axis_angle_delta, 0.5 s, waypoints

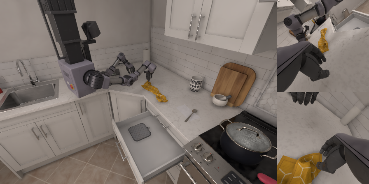R 717 -117 340, 0 0 -100, 54 84 1, 27, tips 15 26 124, 22 68 125, 5 68 125, -13 68 121, -33 69 110. L 619 83 392, 11 -18 -98, 1 98 -18, 27, tips 15 -26 125, 22 -67 125, 5 -68 125, -13 -68 122, -33 -69 109. Base. Camera -322 -1050 1052, 58 62 -53, 72 -69 -3

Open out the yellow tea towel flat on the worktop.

right position: 0.1 0.0 -3.4; rotation: -0.49 0.46 0.74 0.4; thumb: 0.0 0.1 0.0; index: 0.0 -0.1 0.0; middle: 0.0 -0.1 0.0; ring: 0.0 0.0 0.0; little: 0.0 0.0 0.0
left position: 0.0 0.0 0.0; rotation: 0.51 0.71 0.48 0.1; gripper: 2.7; thumb: 0.0 0.0 0.0; index: 0.0 0.0 0.0; middle: 0.0 0.0 0.0; ring: 0.0 0.0 0.0; little: -0.1 -0.1 0.0
base: 0.0 0.0 0.0
